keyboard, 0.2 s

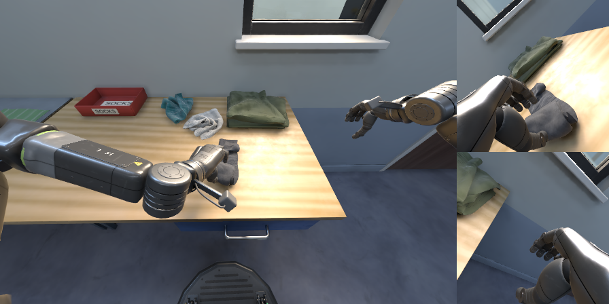R 439 342 420, 2 98 17, 13 -18 98, 63, tips 15 8 124, 21 86 125, 4 86 125, -12 86 122, -28 88 110. L -26 385 269, 13 94 31, -36 34 -87, 48, tips 15 -15 124, 21 -78 126, 4 -78 126, -13 -79 122, -28 -81 109. Base. Head -2 39. Camera 1265, 0 75 66, 100 0 0

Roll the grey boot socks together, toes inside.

L> a1 f11 s7 e1 j1
